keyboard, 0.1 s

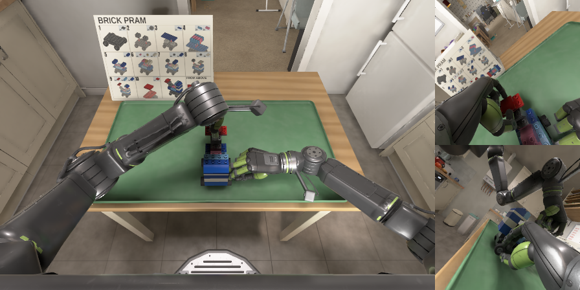R 53 561 275, -70 71 -1, -71 -70 -1, 12, tips 15 33 125, 23 61 126, 6 60 126, -10 40 66, -21 39 59. L -5 460 378, 0 100 0, 0 0 -100, 16, tips 17 -25 107, 18 -67 108, 6 -45 63, -10 -43 56, -22 -41 51. Base. Head 0 55. Camera 594, 0 82 57, 100 0 0

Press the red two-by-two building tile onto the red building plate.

R> x4 L> f1 w1 q1 l1 x15
